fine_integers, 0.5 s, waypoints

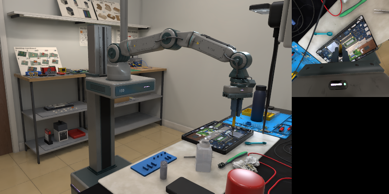R 776 66 134, 1 0 -100, -53 -85 -1, 10. Base. Camera 1150 -848 409, -69 69 -23, 70 71 2
77568,6627,13382,-30148,8648,-214,1039,0,0,0

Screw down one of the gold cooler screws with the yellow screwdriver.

77592,6588,12828,-29660,10089,-186,0,-2,-1,1
